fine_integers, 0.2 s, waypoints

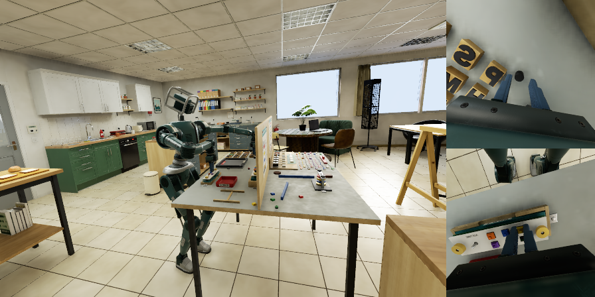R 303 -44 53, 0 0 -100, -17 98 0, 13. L 435 579 47, 0 0 -100, 65 -76 0, 36. Base. Camera 1080 -1284 492, -47 87 -19, 88 46 -7
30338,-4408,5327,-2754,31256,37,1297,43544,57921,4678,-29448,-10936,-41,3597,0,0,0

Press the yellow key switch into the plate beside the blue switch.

30343,-4397,5320,-2756,31266,22,332,43231,57931,2478,-29445,-10936,-15,3597,5,-2,-1
